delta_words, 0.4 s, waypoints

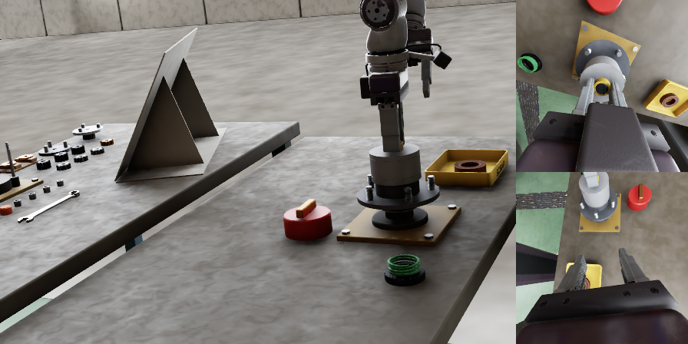R 248 330 1631, -17 77 -62, -96 0 26, 60. L 184 368 1406, -1 100 0, 31 0 95, 30. Base. Camera 520, -3 27 96, 99 12 0

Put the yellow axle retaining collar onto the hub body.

R right 1 L right 1 down 10 tipaway 0 close 10 B500500500
